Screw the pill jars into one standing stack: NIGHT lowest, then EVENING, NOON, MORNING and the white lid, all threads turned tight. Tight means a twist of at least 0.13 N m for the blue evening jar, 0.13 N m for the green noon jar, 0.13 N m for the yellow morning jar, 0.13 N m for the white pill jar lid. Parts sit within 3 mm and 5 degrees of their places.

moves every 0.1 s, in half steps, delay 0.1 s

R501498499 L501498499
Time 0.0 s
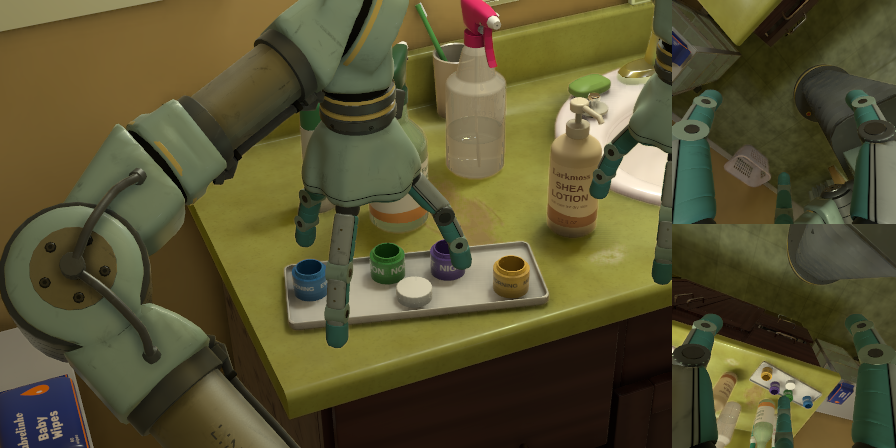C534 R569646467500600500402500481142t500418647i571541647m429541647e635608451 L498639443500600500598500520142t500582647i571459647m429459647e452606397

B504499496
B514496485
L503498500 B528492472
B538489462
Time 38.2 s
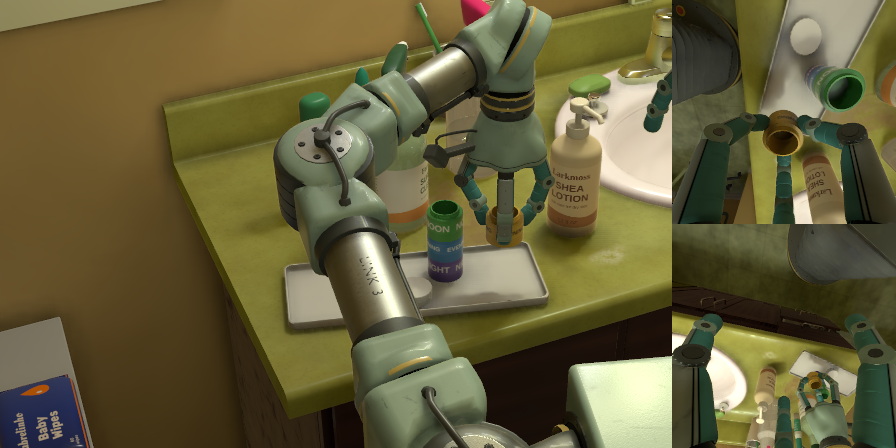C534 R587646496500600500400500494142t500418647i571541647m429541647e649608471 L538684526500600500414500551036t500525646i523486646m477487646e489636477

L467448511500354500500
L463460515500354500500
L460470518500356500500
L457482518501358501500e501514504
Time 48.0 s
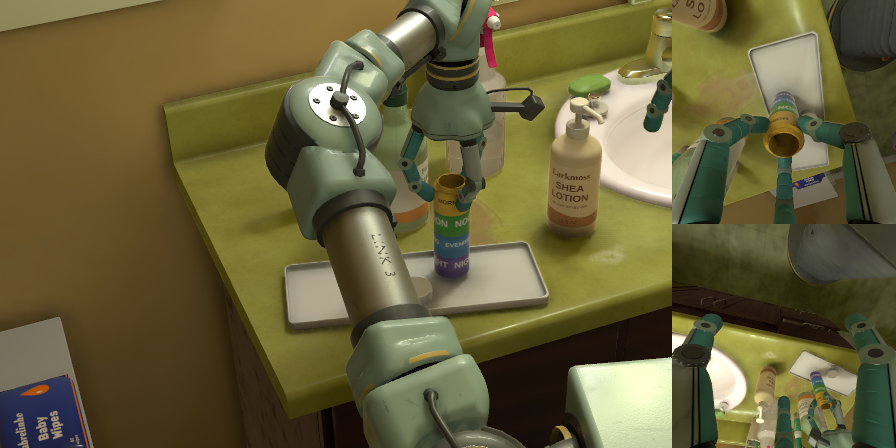C534 R587646496500600500400500494142t500418647i571541647m429541647e649608471 L525679534500600500539500408035t500525644i521486645m476487644e490624472

L520506504500486500500
L511514500
L506518497t500477489i472517483m529517484
L502514496t500492497i489506496m511506496
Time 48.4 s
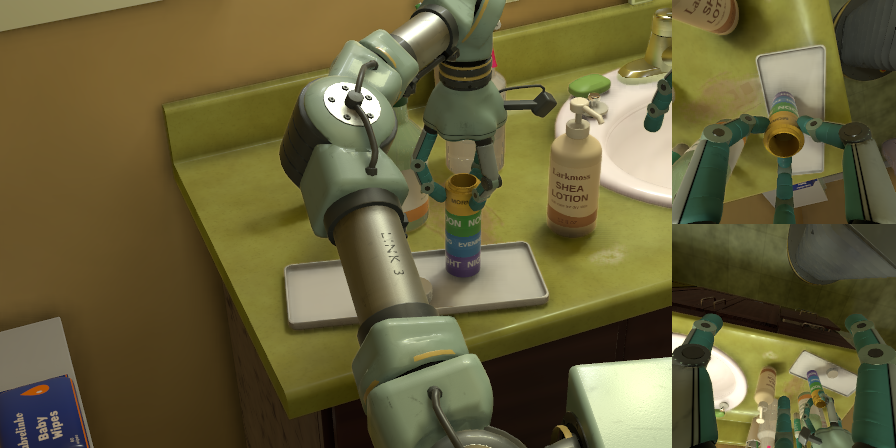C534 R587646497500600500400500494142t500418647i571541647m429541647e649608471 L528681535500600500546500411036t500525645i521486645m476487645e493625474

Lt500501500i501500500m499500500
Lt500502500i502499500m499499500
Lt500503500i502499500m498499500
Lt500504500i503498500m497498500
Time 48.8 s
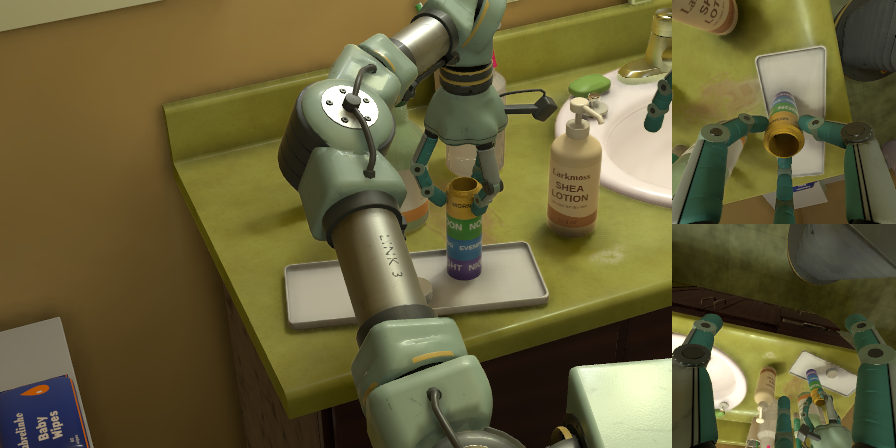C534 R587646496500600500400500494142t500418647i571541647m429541647e649608471 L528681535500600500546500411041t500528645i523484645m474486645e493625474

Lt500510501i510495501m492495501
Lt500510501i510496501m492494501
Lt500507501m495496501
Lt500503501i504499501
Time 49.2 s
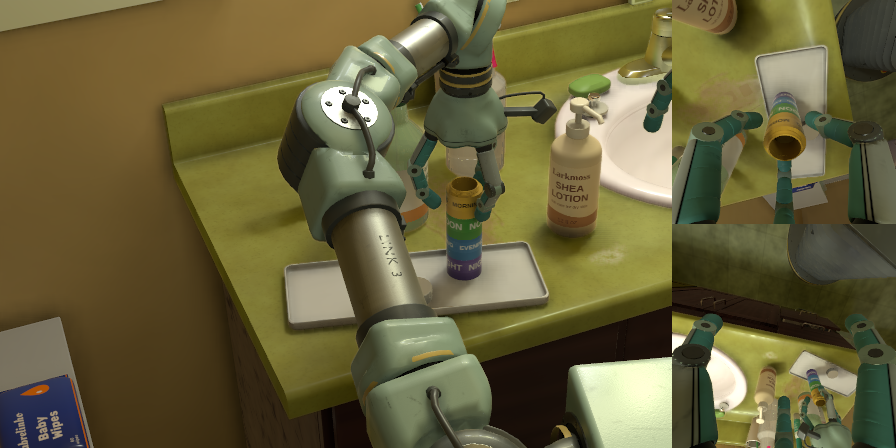C534 R587646497500600500400500494142t500418647i571541647m429541647e649608471 L528682535500600500546500411058t500537646i531481646m467481646e492625474

Lm500500501
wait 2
L499478499500472500500
L494460497500444500500t500501500
L486442491501410501500
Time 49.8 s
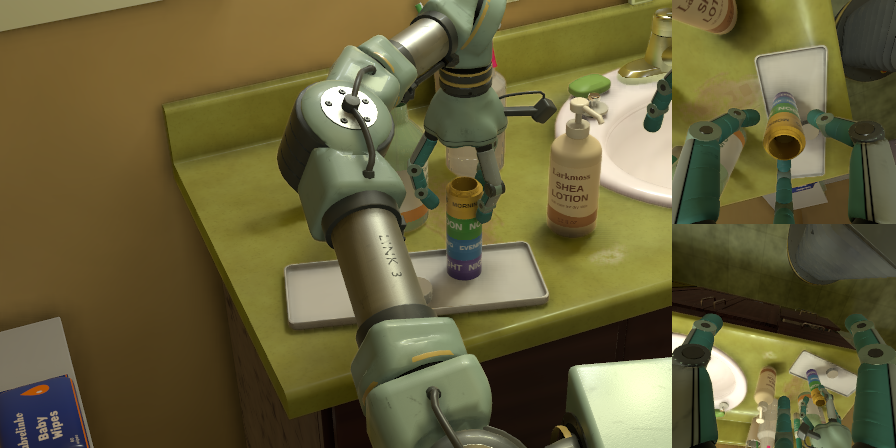C534 R587646497500600500400500494142t500418647i571541647m429541647e649608471 L528680535500600500551500414061t500538646i534480647m466481647e493624474

L474442480501390501500t500497500i497502500m503502500e486480488
L459454464500372500500t500494499i493505498m508504498
L447468451500362500500t500497500i498502500m503501500
L437490441500356500500t500493499i491505498m509505498
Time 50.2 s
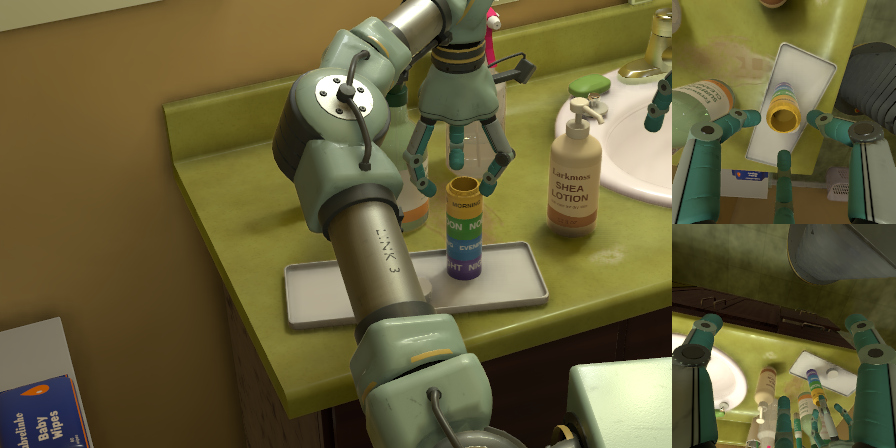C534 R587646496500600500400500494142t500418647i571541647m429541647e649608471 L524672532500600500592500461053t500535646i530483646m470483646e487621470

L436508439500356500500t500501501i501499501m498499501
L444530445500354500500
L455548457500354500500i504498501
L473566473500352500500
